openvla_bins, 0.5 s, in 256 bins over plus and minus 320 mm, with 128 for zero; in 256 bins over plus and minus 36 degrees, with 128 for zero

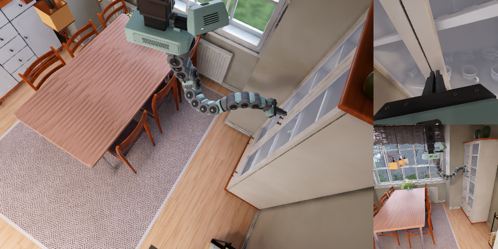R 628 -70 1441, 88 28 38, -14 92 -36, 4. Base. Camera 1763, 7 -42 -91

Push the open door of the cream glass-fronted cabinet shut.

102 120 136 127 127 128 164 128 128 128
